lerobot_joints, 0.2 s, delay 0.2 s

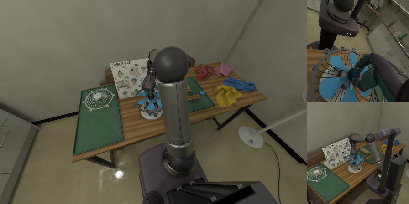R joints -3 31 -13 83 23 100 -155, 459 7 195, 0 0 -100, -79 62 0, 22, tips 15 26 124, 24 63 125, 6 64 125, -10 43 56, -22 42 51. Torso joints 628. Base. Camera 14 131 707, 59 -18 -79, -30 -95 0
{"j1.pos": -2.8, "j2.pos": 31.2, "j3.pos": -12.6, "j4.pos": 83.2, "j5.pos": 23.3, "j6.pos": 99.9, "j7.pos": -154.8, "grip.pos": 23, "thumb_x.pos": 15.1, "thumb_y.pos": 26.4, "thumb_z.pos": 123.9, "index_x.pos": 24.1, "index_y.pos": 63.4, "index_z.pos": 125.3, "middle_x.pos": 5.8, "middle_y.pos": 63.8, "middle_z.pos": 124.7, "ring_x.pos": -10.3, "ring_y.pos": 42.9, "ring_z.pos": 55.9, "little_x.pos": -22.0, "little_y.pos": 41.8, "little_z.pos": 50.5, "t1.pos": 628.5, "forward.pos": 0.0, "left.pos": 0.0, "turn_left.pos": 0.0}

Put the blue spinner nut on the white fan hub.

{"j1.pos": -1.8, "j2.pos": 24.3, "j3.pos": -19.0, "j4.pos": 95.3, "j5.pos": 39.6, "j6.pos": 84.3, "j7.pos": -130.8, "grip.pos": 8, "thumb_x.pos": 17.0, "thumb_y.pos": 45.3, "thumb_z.pos": 118.2, "index_x.pos": 21.9, "index_y.pos": 52.7, "index_z.pos": 122.3, "middle_x.pos": 5.9, "middle_y.pos": 53.9, "middle_z.pos": 120.9, "ring_x.pos": -10.7, "ring_y.pos": 42.5, "ring_z.pos": 55.6, "little_x.pos": -21.6, "little_y.pos": 41.8, "little_z.pos": 50.5, "t1.pos": 627.5, "forward.pos": 0.0, "left.pos": -0.1, "turn_left.pos": 0.0}
